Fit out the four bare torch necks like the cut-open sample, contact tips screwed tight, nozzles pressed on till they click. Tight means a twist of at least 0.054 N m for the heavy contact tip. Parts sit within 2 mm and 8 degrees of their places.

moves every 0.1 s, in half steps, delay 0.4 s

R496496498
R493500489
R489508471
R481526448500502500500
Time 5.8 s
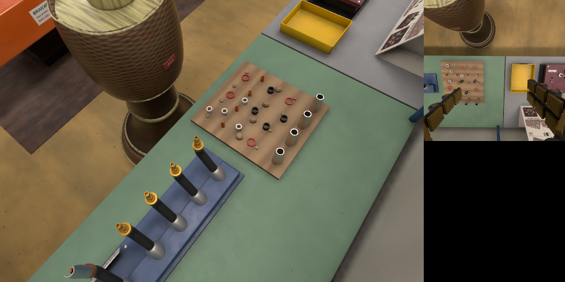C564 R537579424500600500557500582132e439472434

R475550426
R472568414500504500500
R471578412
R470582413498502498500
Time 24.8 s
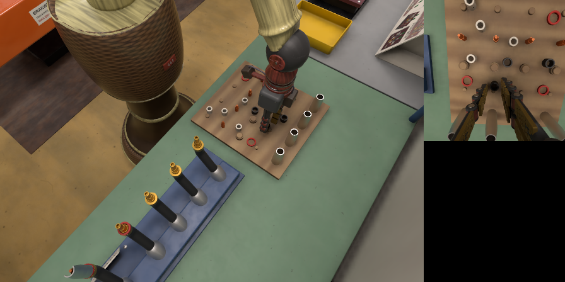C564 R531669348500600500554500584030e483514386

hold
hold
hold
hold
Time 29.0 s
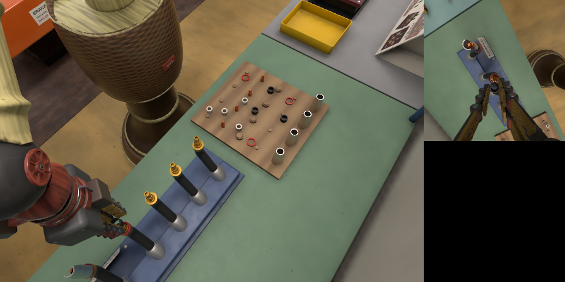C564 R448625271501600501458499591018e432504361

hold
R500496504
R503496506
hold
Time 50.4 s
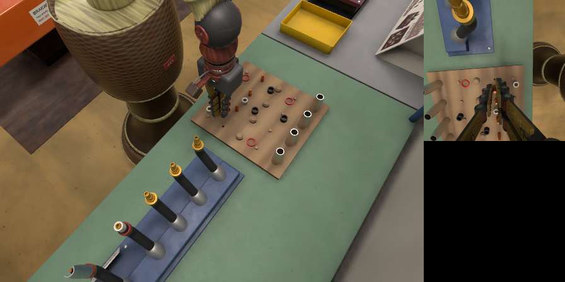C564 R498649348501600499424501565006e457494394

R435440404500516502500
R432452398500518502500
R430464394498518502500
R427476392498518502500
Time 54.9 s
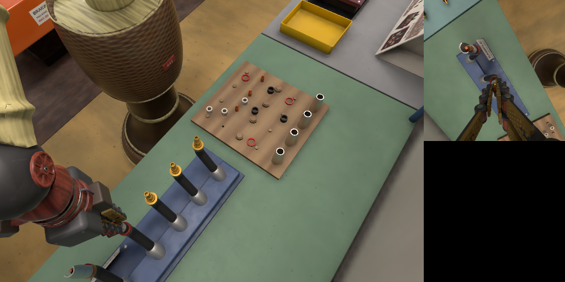C564 R448626271500600500469500595006e432504361

R501496506500612500500
R501496506500610500500
R501496506500610500500
R501496506500612500500
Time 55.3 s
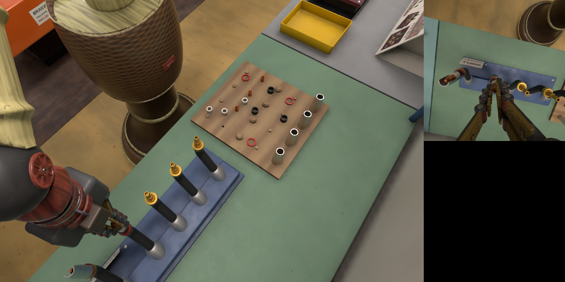C564 R447626271500600499556501583006e432504361

R501496506500612500500
R503496506500610500500
R503496506500610500500
R503496506500612500500
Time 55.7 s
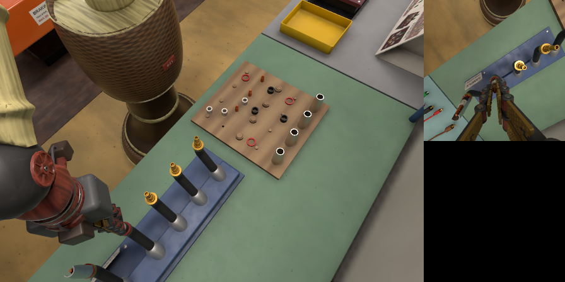C564 R447626271499600500597501526006e432504361

R502496504500612500500
R502496504500610500500
R502496504498610500500
R502496504498612500500
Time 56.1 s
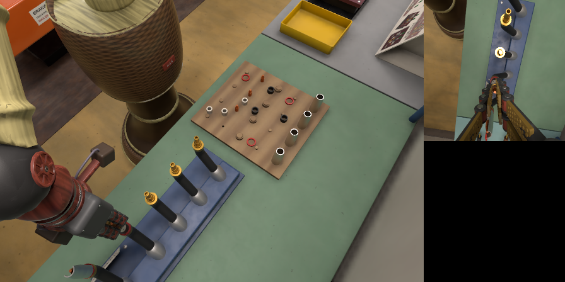C564 R447626271499600500585501448006e432504361

R502496504500612500500
R502496502500612500500
R502496502498610500500
R502496502498606500500
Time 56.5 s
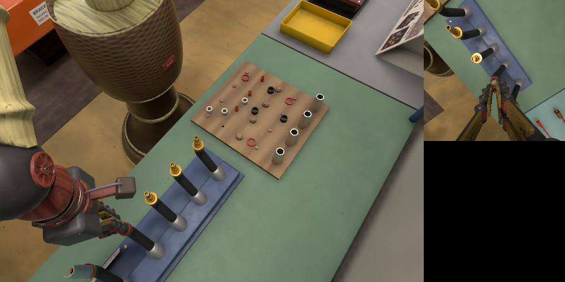C564 R447626271500600500510500401006e432504361

R502496502500586500500
R502496502500560500500
R500494502500530500500
R500490502
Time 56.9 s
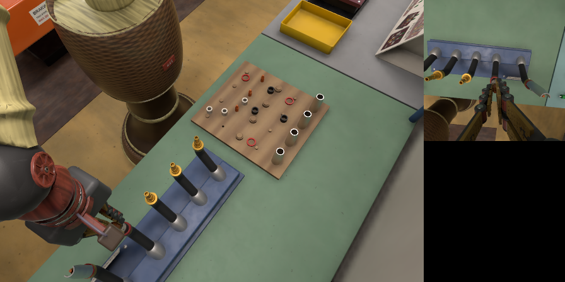C564 R448626271500600500435500424006e432504361

hold
R500490502498500500500
hold
hold
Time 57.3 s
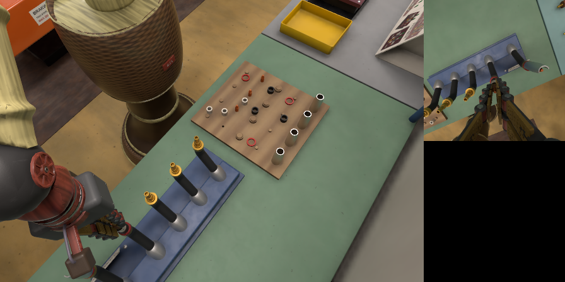C564 R448626271500600500412500453006e432504361

R500492502
R500496502500500500514
R500496502500500500511
hold
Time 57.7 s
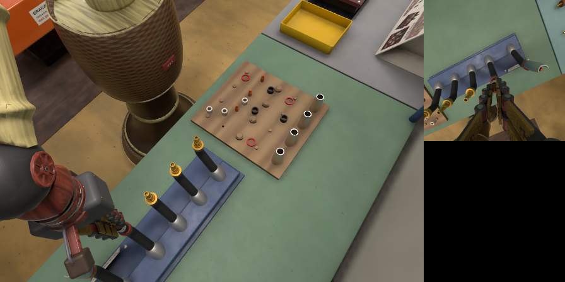C564 R448626271500600500412500453006e432504361

hold
hold
hold
R498498504500492500500
R499496506500454500500
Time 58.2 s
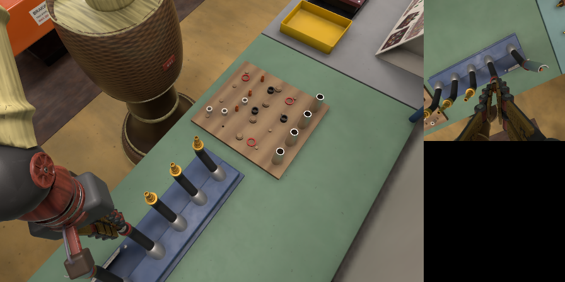C564 R448626271500600500412500453008e432504361

R499496506500410500500
R500496504500388500500
R500498504500386500500
R498496504500386500500
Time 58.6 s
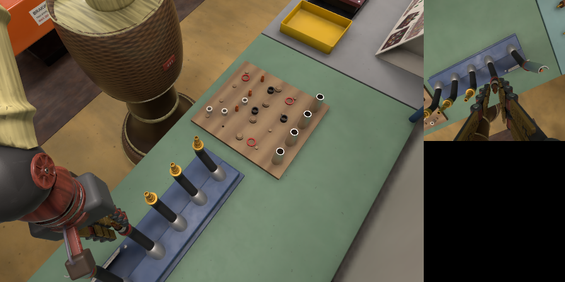C564 R448626271500600500413500451018e432504361

R498496504500386500500
R498496504500384498500
R498496504500384498500
R496496502500386500500
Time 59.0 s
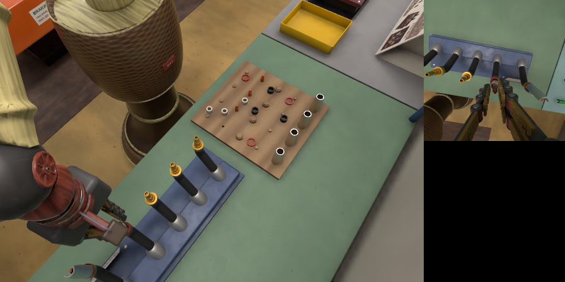C564 R448626271500600500467500406018e432504361

R498496502500386500500
R498496502500384500500
R498496502500384500500
R498496502500386500500
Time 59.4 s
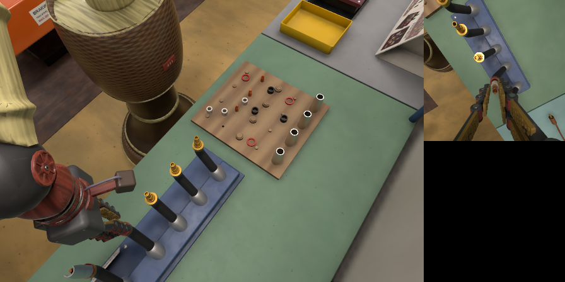C564 R448626271500600500558500418018e432504361

R500496502500386500500
R500496502500386500500
R500496502500384500500
R498496502500384500500
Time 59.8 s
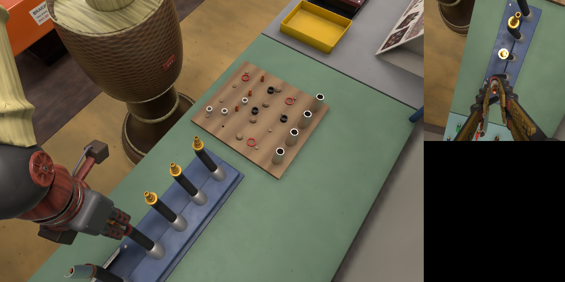C564 R447626271500600500598500479018e432504361

R498496502500386500500
R500496502500386500500
R502496502500384500500
R502496502500384500500
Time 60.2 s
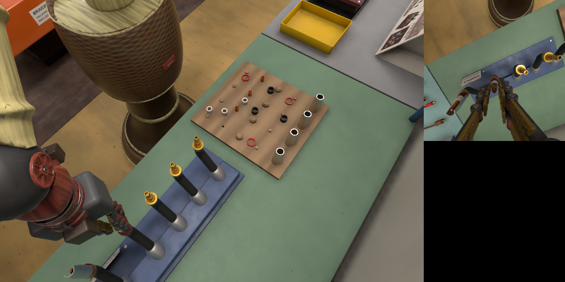C564 R447626271500600500581500559018e432504361

R500496504500386498500
R500496504500386498500
R498496504500390500500
R500496502498412500500
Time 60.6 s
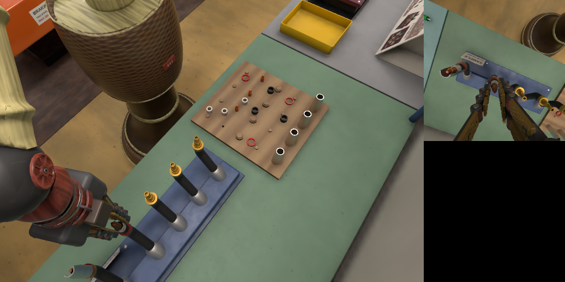C564 R448626271500600500499500600018e432505361

R500496502498440500482
R500496504500470500500
hold
hold
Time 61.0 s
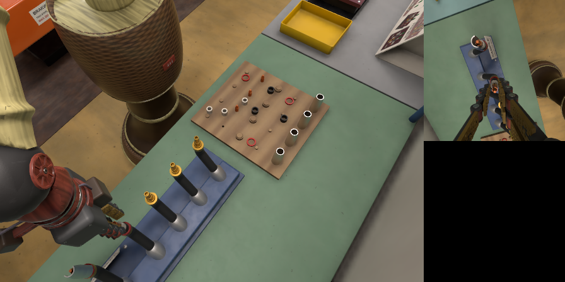C564 R448626271500600500433500574018e432504361

hold
hold
hold
hold
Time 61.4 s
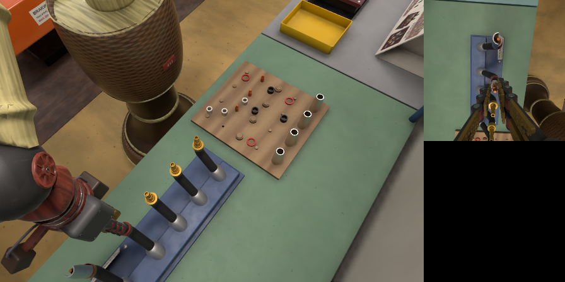C564 R448626271500600500415500553010e432504361

hold
hold
R500496504500546500500
R498496504500592500500
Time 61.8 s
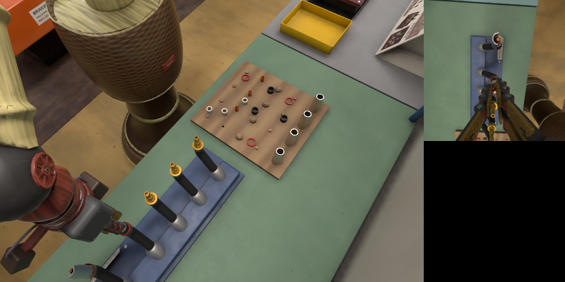C564 R448626271500600500415500553007e432504361

R498496504500614500500
R498496504500616500500
R498496504500616500500
R498496504500614500500
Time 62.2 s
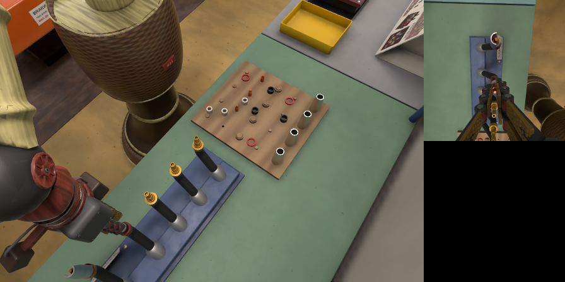C564 R448626271500600500422500563007e432504361

R498496504500614500500
R499496506500616500500
R501496506500616500500
R501496506500614500500
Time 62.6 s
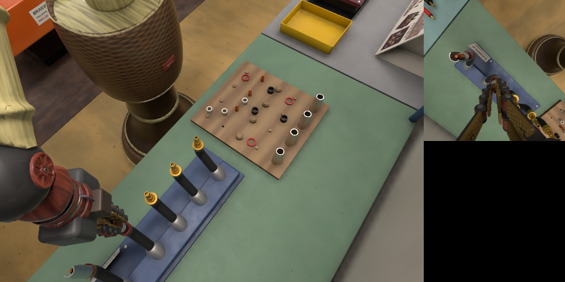C564 R447626271500600500495500600006e432504361

R501496506500614500500
R501496506500616500500
R501496506500616500500
R503496506500614500500
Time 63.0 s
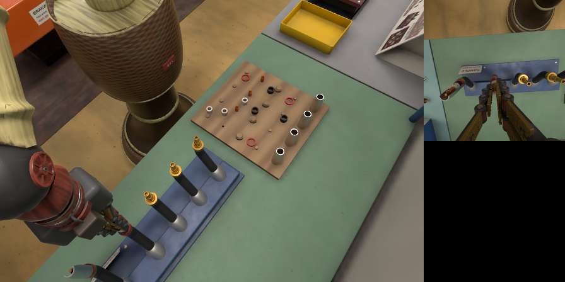C564 R447626271500600500571500570006e432504361

R503496506500614500500
R503496506500614500500
R503496506500616500500
R502496504500616500500
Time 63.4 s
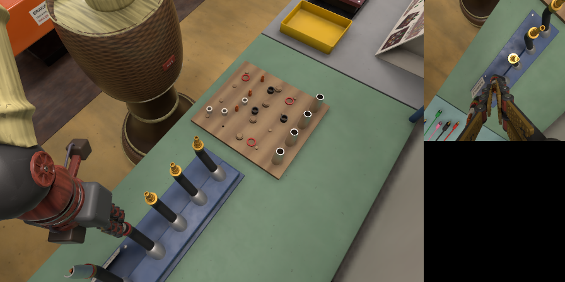C564 R447626271500600500600500493006e432504361

R502496504500614500500
R502496504498614500500
R502496504498616500500
R502496504500616500500
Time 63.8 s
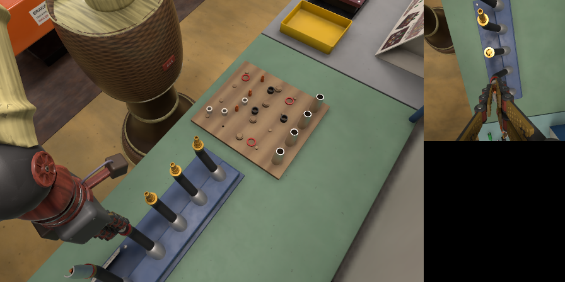C564 R447626271500600500561500421006e432504361

R502496502500614500500
R502496502498610500500
R502496502498588500500
R502496502500560500514
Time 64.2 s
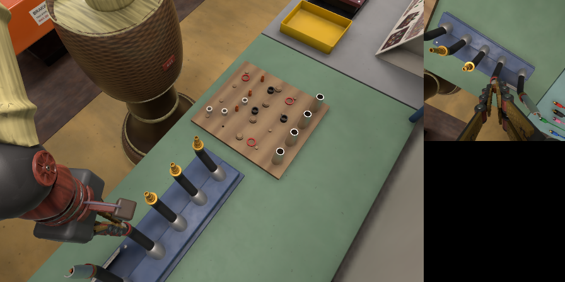C564 R448626271500600500482500402006e432504361

R500496502500530500511
hold
hold
hold
